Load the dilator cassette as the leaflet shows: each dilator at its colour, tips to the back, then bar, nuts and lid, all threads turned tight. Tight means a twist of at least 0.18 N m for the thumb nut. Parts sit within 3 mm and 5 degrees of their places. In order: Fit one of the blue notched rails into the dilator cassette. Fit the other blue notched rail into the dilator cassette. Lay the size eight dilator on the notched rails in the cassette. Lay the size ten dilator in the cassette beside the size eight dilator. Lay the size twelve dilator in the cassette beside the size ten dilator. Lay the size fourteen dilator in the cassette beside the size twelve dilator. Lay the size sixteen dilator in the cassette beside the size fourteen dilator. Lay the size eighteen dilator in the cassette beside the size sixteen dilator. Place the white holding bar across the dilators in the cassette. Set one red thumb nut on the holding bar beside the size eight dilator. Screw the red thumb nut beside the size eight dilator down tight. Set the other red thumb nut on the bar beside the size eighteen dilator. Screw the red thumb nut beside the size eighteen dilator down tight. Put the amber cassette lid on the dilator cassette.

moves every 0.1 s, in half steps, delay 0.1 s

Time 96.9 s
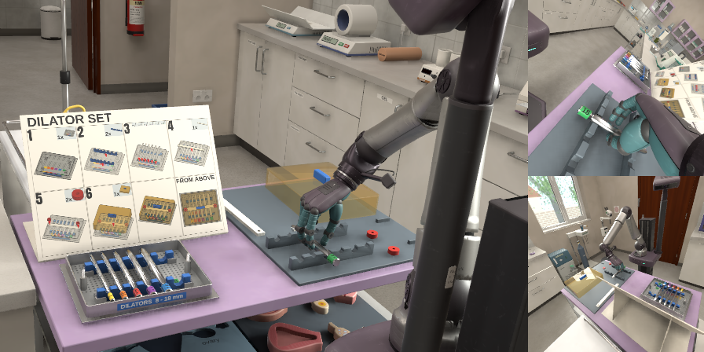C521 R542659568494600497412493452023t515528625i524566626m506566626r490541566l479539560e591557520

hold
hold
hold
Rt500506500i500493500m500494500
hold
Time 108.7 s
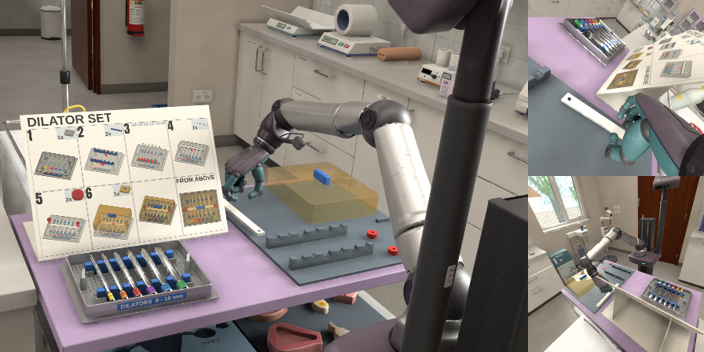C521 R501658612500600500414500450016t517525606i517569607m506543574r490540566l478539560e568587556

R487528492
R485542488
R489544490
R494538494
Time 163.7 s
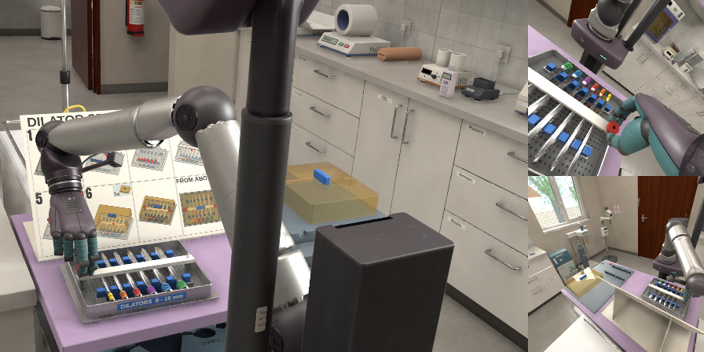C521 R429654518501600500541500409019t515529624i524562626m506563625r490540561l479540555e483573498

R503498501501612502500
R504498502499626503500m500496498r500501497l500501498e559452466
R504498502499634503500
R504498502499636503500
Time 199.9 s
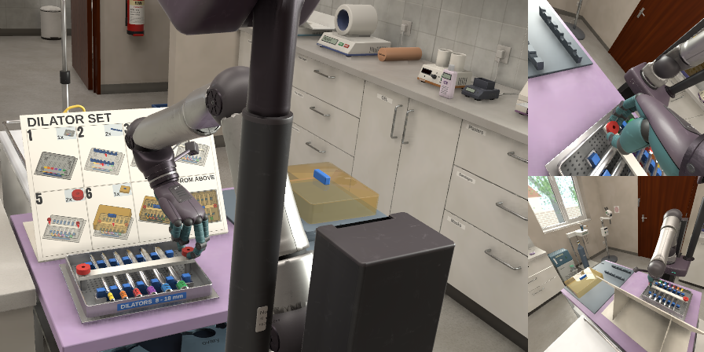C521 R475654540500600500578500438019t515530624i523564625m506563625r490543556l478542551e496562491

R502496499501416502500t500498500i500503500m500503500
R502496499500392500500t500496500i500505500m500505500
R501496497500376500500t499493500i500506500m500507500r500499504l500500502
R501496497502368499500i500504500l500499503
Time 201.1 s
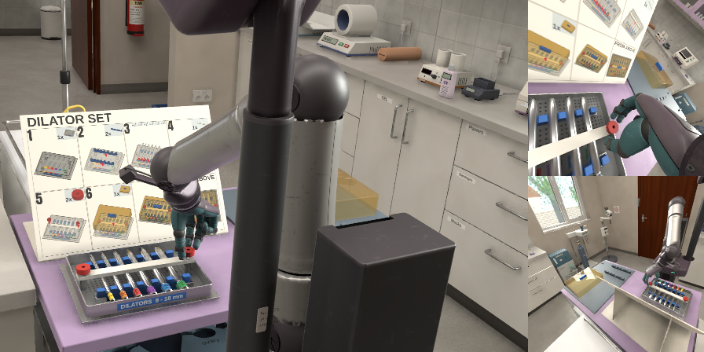C521 R475653540501600499515501599034t515522624i524571626m507571625r490541565l479539559e522550457

R504494509501426502500
R504496507501438502500
R503498505503446501500
R503500501503450501500
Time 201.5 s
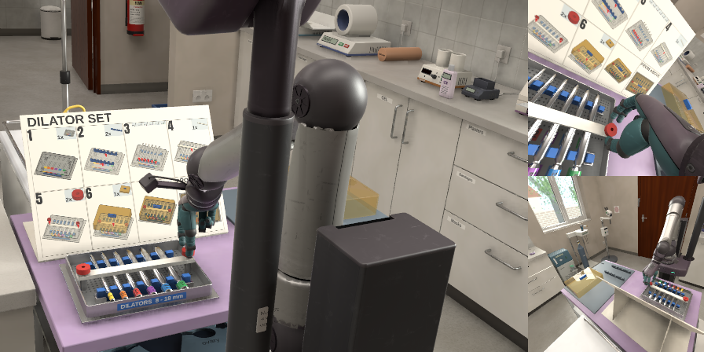C521 R475652541500600499472501596034t515522624i524571626m507571625r490540566l479539559e524550454

R500500500502452499500
R499498498500452500500
R496498498500450500500
R495498496500444500500
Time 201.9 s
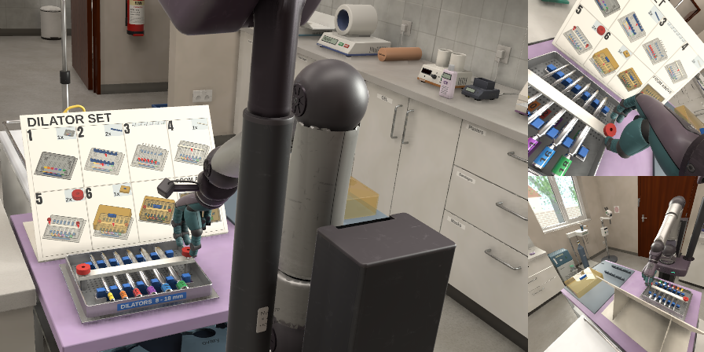C521 R475652541500600500446500584034t515522624i524571626m507571625r490540566l479539559e524550455

R496498498500438500500
R501498497500424500500
R503500498501408502500
R508502497501390502500
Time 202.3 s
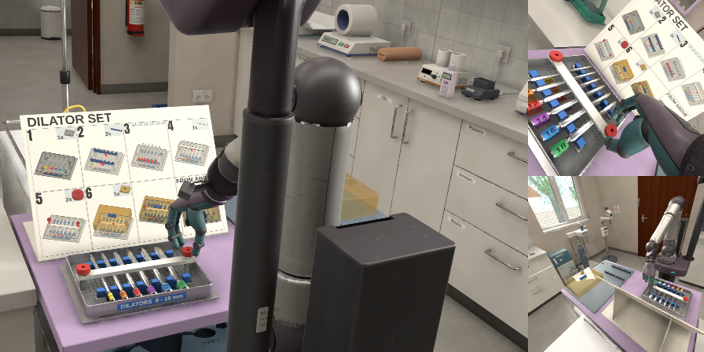C521 R474652541501600500418501558034t515522624i524571626m507571625r490540566l479539559e521550460

R508504497499376503500
R508504497498366501500
R506504498498362501500
R504504499500362500500
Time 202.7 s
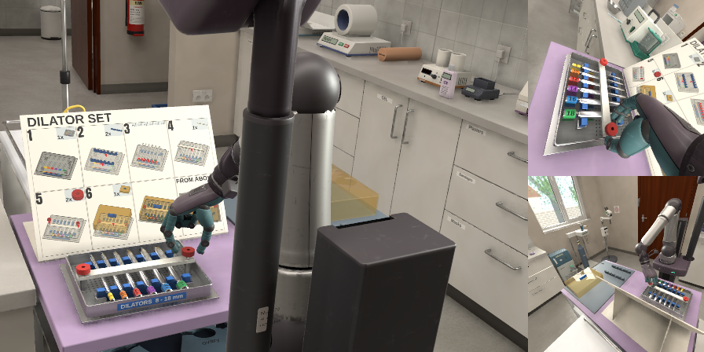C521 R475652540500600500400500499034t515522624i524571626m507571625r490540566l479539559e516552472

R503502501500362500500
R502502499499362498500
R500502500499362498500
R500502500499370498500
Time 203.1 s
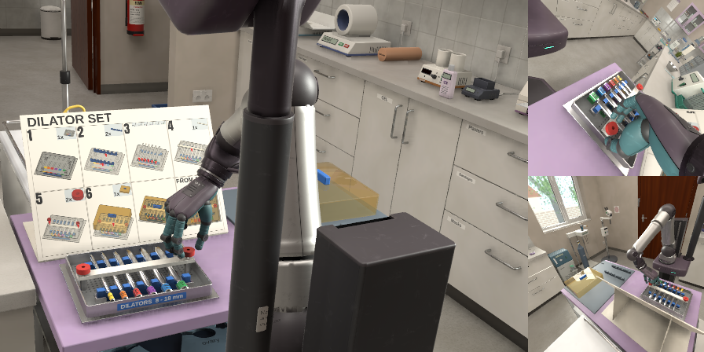C521 R475653541499600501432500426034t515522624i524571626m507571625r490540566l479539559e511558490

R499502498499382498500
R501502497499402498500
R501502497500426500500
R502502499500454500500
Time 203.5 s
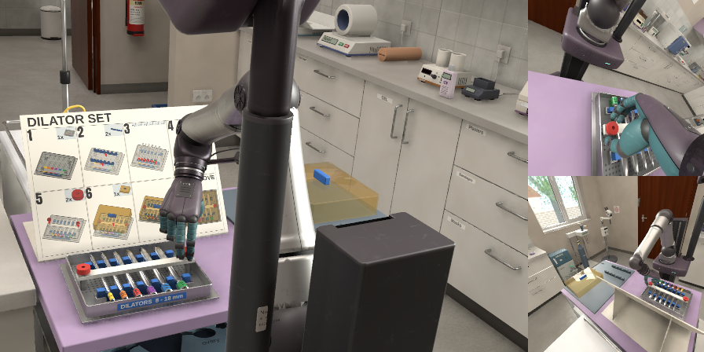C521 R475653540500600500498500400034t515522624i523571626m507571625r490540566l479539559e506563498

hold
R502500499502492499500
hold
hold
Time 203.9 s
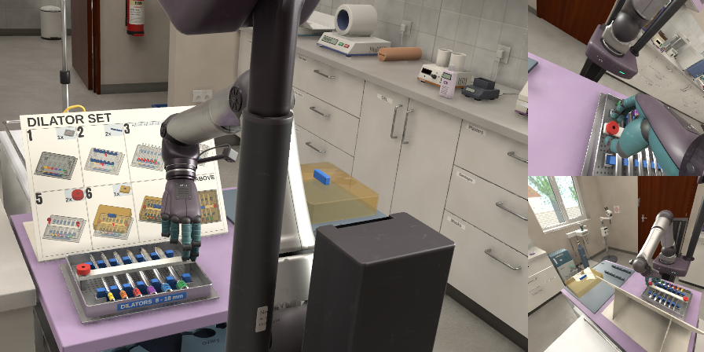C521 R475654540500600500518500402034t515522624i523571626m507571625r490540566l479539559e504563498

Rt500501500i500498500
Rt500505500i500495500m500496500
Ri500495500
Rt500505500i500494500m500496500
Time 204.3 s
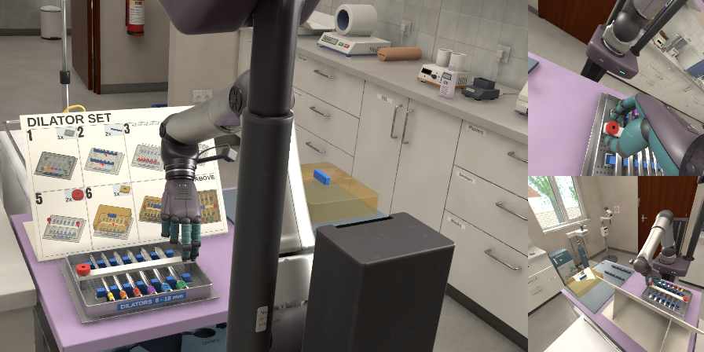C521 R475654540500600500519500402029t515525624i524568626m507570625r490540566l479539559e504563498

Rt500504500i500494500m500496500
Rt500504500i500494500m500496500
Rt500499500i500499500m500496501
Ri500500499m500496500
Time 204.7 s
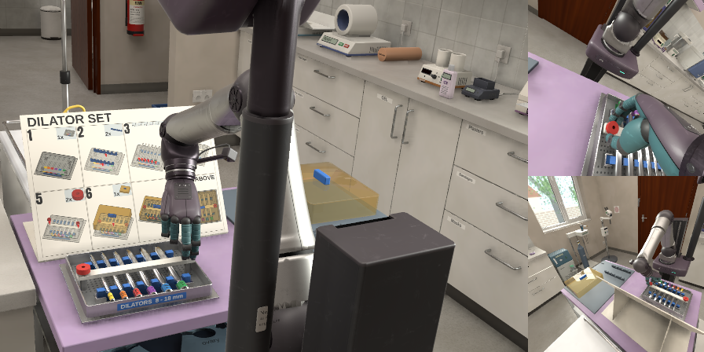C521 R475654540500600500518500402022t515528625i524564626m507565625r490540566l479539559e504563498

Rm500495500
Rt500505499i500495499m500499499
Rt500510498i499493499m499497498r500500498l500500498
Rt500511498i499492499m499496498r500500497
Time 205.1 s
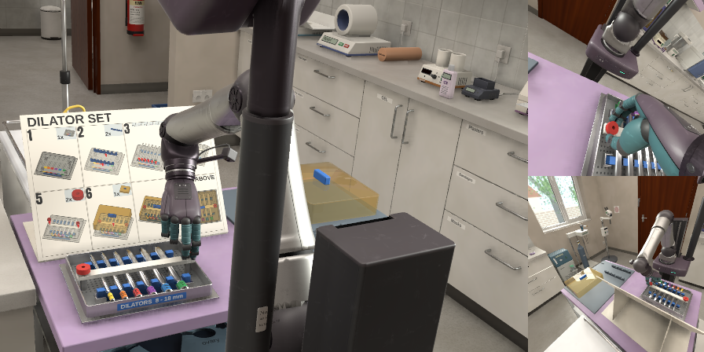C521 R475654540500600500519500402020t515528624i524563626m507563625r490540566l479539559e504563498

Rt501509498l501500497
R502498499500510500500r500500497
R502498499500524500500r500500497l501501497
R503498501500548500500
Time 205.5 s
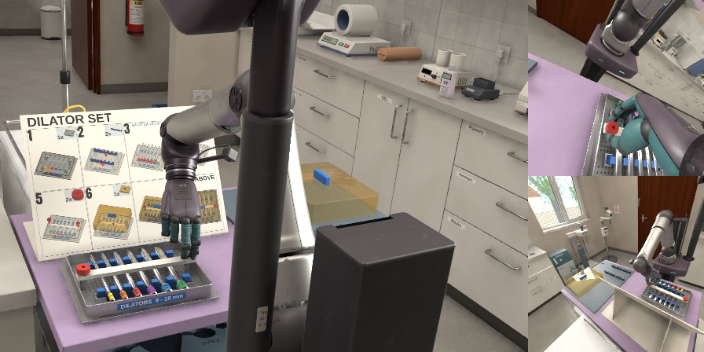C521 R475654540500600500513500401019t514528624i524563626m506563625r490540562l479539556e505563498

R503498501500570500500t502509498r500500497l500500498
R503498501501596502500l500500498
R504498499501614502500r500501497l500500498
R504498499501628502500t503511497i498492497l500501498
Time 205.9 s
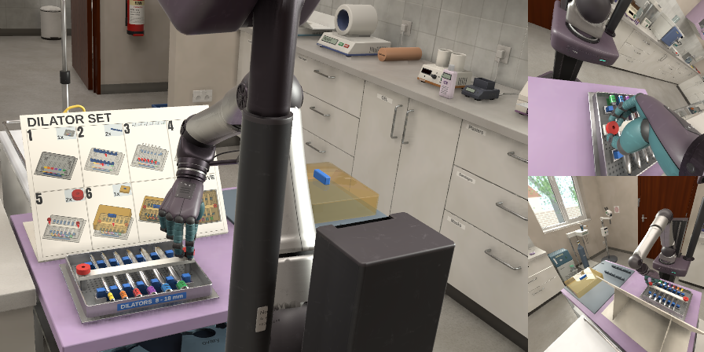C521 R475654540500600501464501407019t514529624i524563626m506562625r490540559l479540553e509561495

R504498499499634503500t503512497i498491497m500496498r500501498
R506498498499636503500r500501498l500501499
R506498498501636502500l500501499
R505498497500636500500r500501499
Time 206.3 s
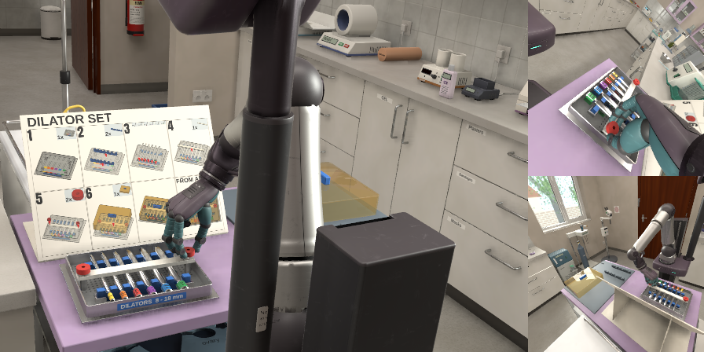C521 R475654541500600500408500460019t514529624i524562626m506563625r490541556l478541551e515555483

R505498497500636500500
R503498498501632502500
R502496499503624501500t504511497r499502499
R499496498502608499500
